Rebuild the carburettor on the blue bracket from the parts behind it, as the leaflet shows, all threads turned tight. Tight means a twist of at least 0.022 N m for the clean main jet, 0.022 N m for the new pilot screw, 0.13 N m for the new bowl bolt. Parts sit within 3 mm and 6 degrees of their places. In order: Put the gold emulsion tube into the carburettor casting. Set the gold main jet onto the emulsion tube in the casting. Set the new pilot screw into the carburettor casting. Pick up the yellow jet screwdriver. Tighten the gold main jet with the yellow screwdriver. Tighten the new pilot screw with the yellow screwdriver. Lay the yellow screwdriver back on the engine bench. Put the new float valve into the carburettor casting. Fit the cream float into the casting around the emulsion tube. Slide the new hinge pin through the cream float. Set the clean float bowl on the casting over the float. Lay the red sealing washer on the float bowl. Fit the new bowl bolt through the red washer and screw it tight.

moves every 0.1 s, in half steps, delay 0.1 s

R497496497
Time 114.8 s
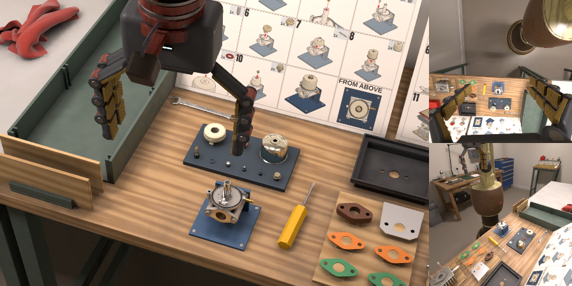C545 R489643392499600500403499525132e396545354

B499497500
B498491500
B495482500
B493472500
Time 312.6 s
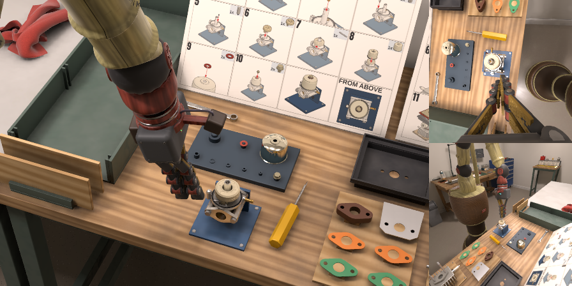C545 R491712432519598508480512403000e455557372

R510510503508500519500
R506502502504500508500
R498498499502500501500
R497496497
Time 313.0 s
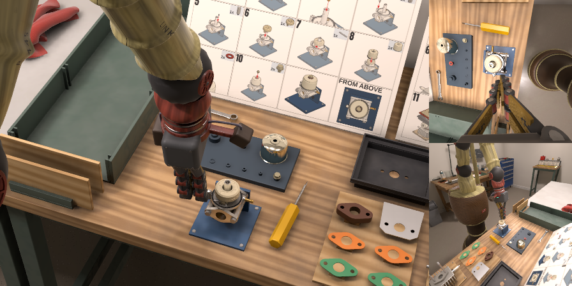C545 R493714433505599514478515403000e461559372

hold
hold
hold
hold
hold
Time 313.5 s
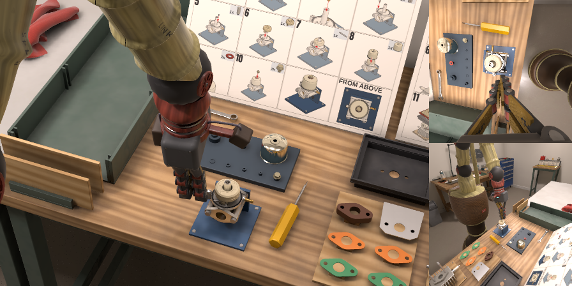C545 R493714433506599514478515404000e461558372

hold
R497496497
hold
hold
R498498499
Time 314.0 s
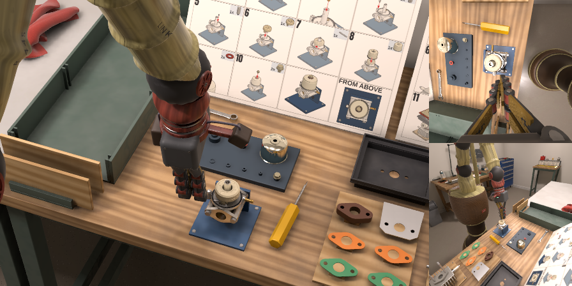C545 R493714433506599514478515404000e461558371

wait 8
R505500497
R511502493
R511502493
R507500495
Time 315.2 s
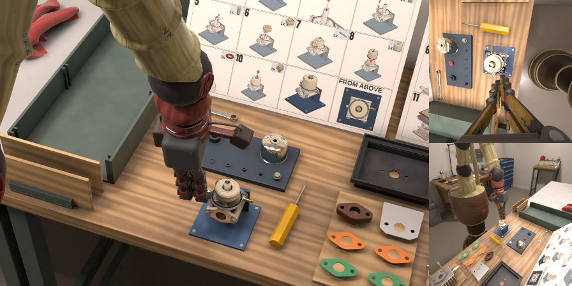C545 R494715433506599514478515404000e461559372

hold
hold
hold
R503498497
R504498495
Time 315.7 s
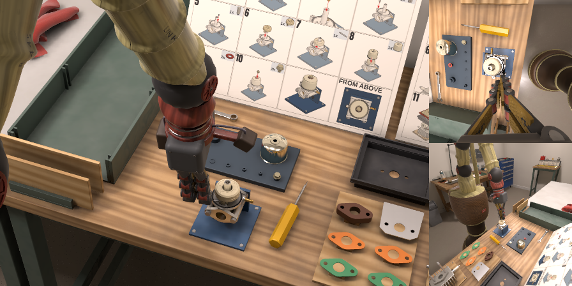C545 R494715432506599514478515404000e462559372

R505496497
R505496497
R507496498
hold
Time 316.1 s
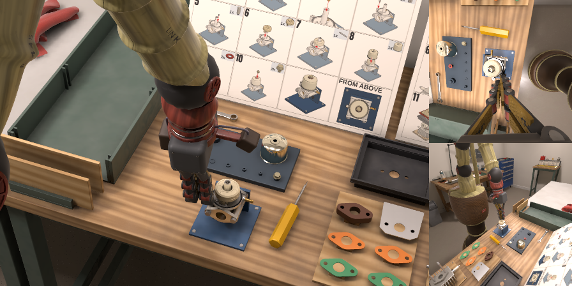C545 R496715432506599514478515404000e462559372

R505496497
R504496495
R504496495
hold
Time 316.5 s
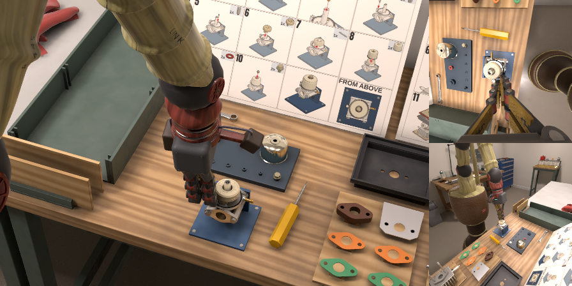C545 R497715431506599514478515404000e463559371

hold
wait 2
R493488496500514503500
R485480496499530504500
R487472494498550506500
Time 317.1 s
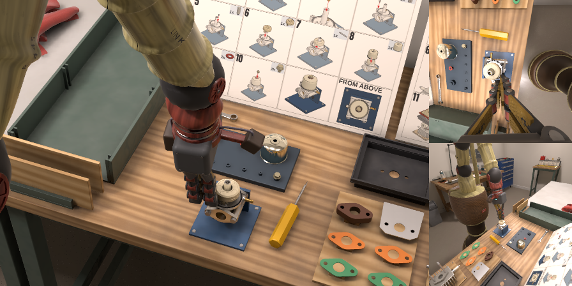C545 R497715431505599514475515404000e463559371

R492474494495564506500
R499478494494574508500
R504486495495576509500
R505490497495576509500
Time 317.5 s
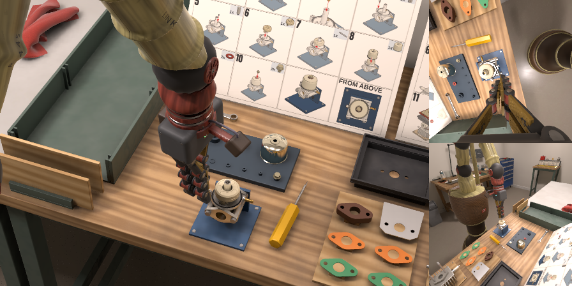C545 R495710430506599509438511422000e460557369

R505492497495576509500
R505490497495572509500
R504492495496568507500
R504492498496554505500
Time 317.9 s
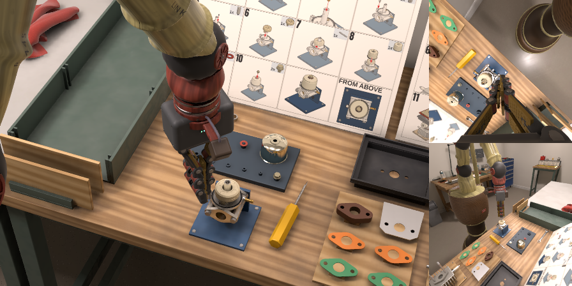C545 R496708430503600503407504464000e461558370

R503496497496538505500
R501496498499520502500
hold
R497496497500500500500
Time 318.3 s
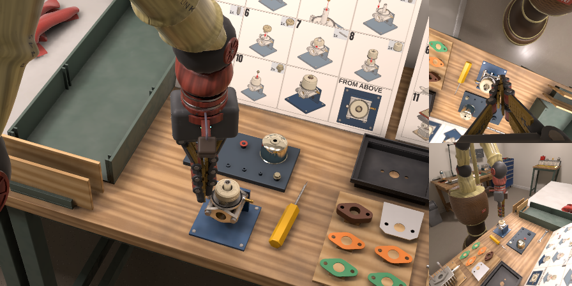C545 R497708430500600500400500492000e462559371

hold
hold
hold
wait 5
R500492497500500500540
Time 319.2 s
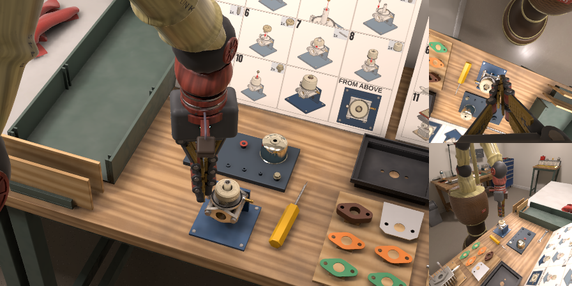C545 R497708430500600500400500492000e462559371

R501488498500500500540
R500482500500500500540
R500480500500500500540
R500478500500500500540
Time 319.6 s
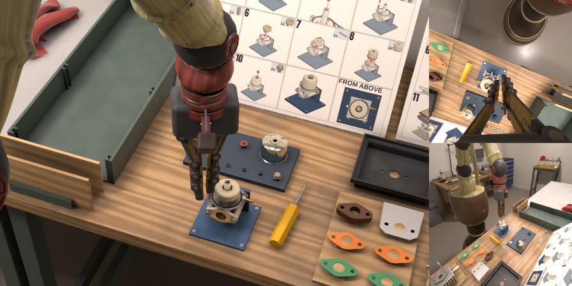C545 R497706430500600500400500492008e462558370

R501476498500502500540
R500474500500502500540
R502472501500500500532
R502470501500500500500
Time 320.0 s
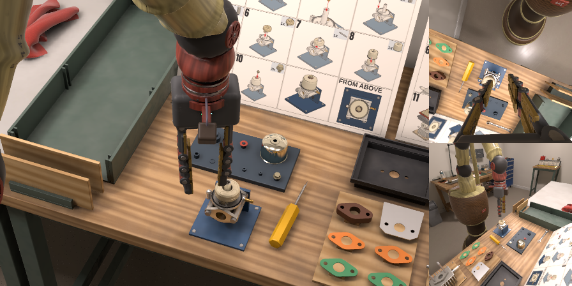C545 R497701430500600500400500493043e460556368

R506470508500502500500
R524474527500510500500
R544480551500518500500
R560492572500522500500
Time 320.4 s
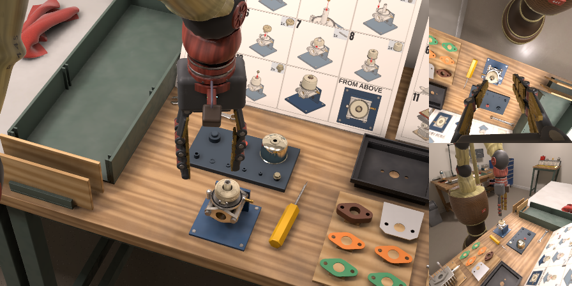C545 R500696434500600500400500497062e460556367

R566504580500524500500
R565526579501526498500
R562542573503526500500
R560552569503524500500
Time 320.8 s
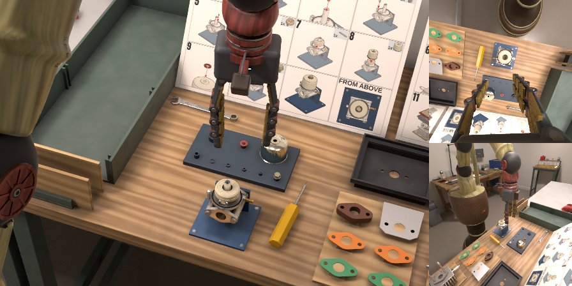C545 R513699451500600499401500515062e468564378

R560552569503522497500
R554554567503522497500
R548552562501520498500
R534546543503514500500
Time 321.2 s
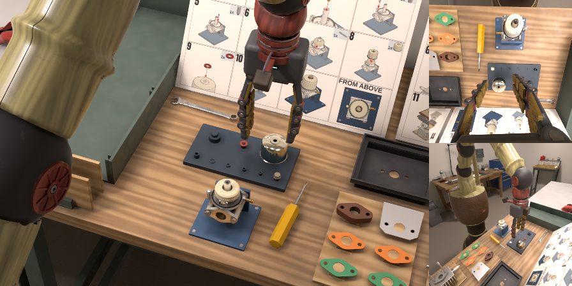C545 R525711465499600499405500531062e478579391

R519538524504508498500
R505522507
hold
hold
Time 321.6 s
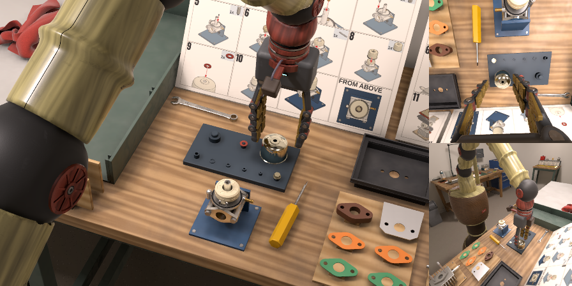C545 R529718470500600500407500536062e482588397

hold
hold
hold
hold
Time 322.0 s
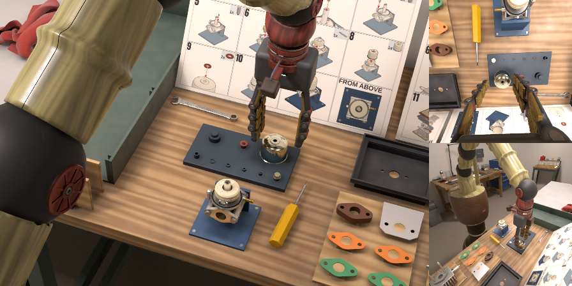C545 R529718470500600501406500535062e482588397

R497496500
hold
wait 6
R494508501
R490522502
